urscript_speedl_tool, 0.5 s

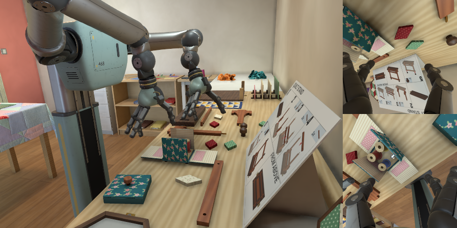R -70 271 786, 10 99 6, -85 11 -52, 114, tips 0 -67 145, 23 103 129, 0 65 147, -23 102 129. L 131 258 867, 25 87 -43, 87 -1 49, 115, tips 0 67 145, 23 -103 129, 0 -65 147, -23 -100 132. Camera 397, -2 28 96, 100 6 0

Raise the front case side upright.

speedl(in_tool([-0.084, 0.031, 0.025, -0.04, 0.33, -1.01]), a=5) # right
rq_move(25) # right
set_thumb([0.000, 0.000, 0.000]) # right
set_index([0.000, 0.000, 0.000]) # right
set_middle([0.000, 0.000, 0.000]) # right
set_ring([0.000, 0.000, 0.000]) # right
speedl(in_tool([0.000, 0.000, 0.000, 0.00, 0.00, 0.00]), a=5) # left
rq_move(24) # left
set_thumb([0.000, 0.000, 0.000]) # left
set_index([0.000, 0.000, 0.000]) # left
set_middle([0.000, 0.000, 0.000]) # left
set_ring([0.000, 0.000, 0.000]) # left
